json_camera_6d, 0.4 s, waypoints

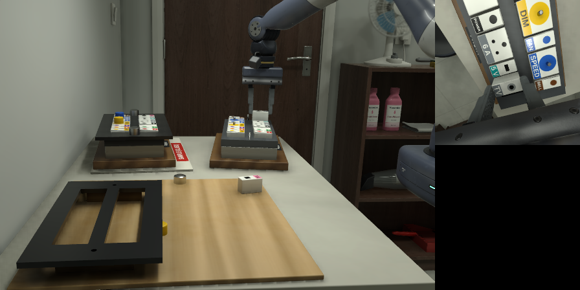R 123 -101 1280, -2 97 22, -100 -3 5, 44. Base. Camera 308, 2 -97 -23
{"arm": {"position": [0.123, -0.101, 1.280], "rotation": [-0.054, 0.223, -0.973, -0.998, -0.035, 0.047], "gripper": 0.044}, "base": [0.000, 0.000, 0.000]}

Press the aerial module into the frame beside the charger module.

{"arm": {"position": [0.123, -0.078, 1.285], "rotation": [-0.054, 0.223, -0.973, -0.998, -0.036, 0.047], "gripper": 0.034}, "base": [0.000, 0.000, 0.000]}
